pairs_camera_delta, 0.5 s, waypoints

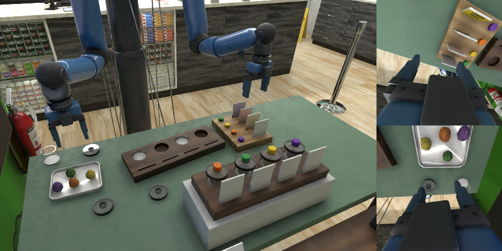R -381 43 821, 0 82 57, -86 29 -42, 74. L 271 -140 1013, -1 83 56, -83 31 -47, 94. Base. Camera 1466, 1 -83 -56

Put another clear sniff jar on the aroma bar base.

R: position x=-95 y=+20 z=+12 rotation rx=+0.0 ry=-0.3 rz=+0.5 | L: position x=+0 y=+0 z=+0 | base forward=+0 left=+0 turn_left=+0.0
